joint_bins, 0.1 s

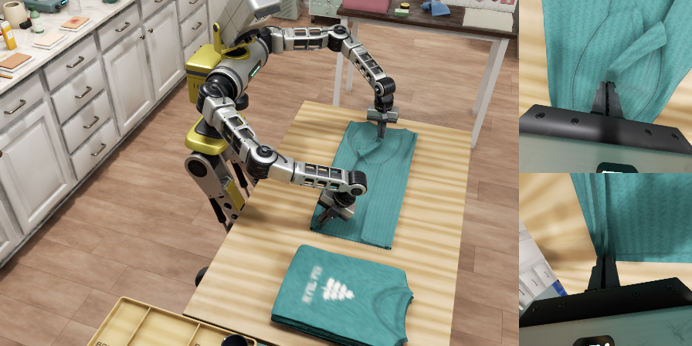R joints 75 38 -86 56 -89 104 -72, 471 -320 845, -44 0 -90, 90 2 -44, 3. L joints 92 29 -109 71 -85 70 -48, 561 182 870, 8 0 -100, -100 -1 -8, 2. Torso joints 400. Base. Camera 728 -1497 2048, -29 71 -64, 93 37 -1

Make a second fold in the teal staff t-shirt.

127 122 127 117 128 129 122 0 123 123 128 117 128 125 123 0 128 128 128 128
